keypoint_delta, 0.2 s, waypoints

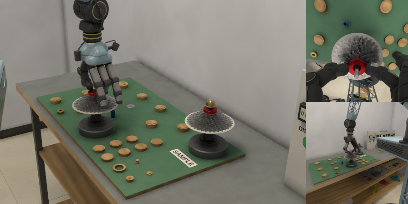R -189 581 1335, -1 100 0, 64 0 -77, 33, tips 0 -29 158, 30 95 177, 0 27 160, -30 95 177. Camera 740, 0 42 91, 100 -1 0

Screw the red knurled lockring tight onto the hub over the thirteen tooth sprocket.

R499501499528501497475500504t500507497i500500500m500490496r500500500
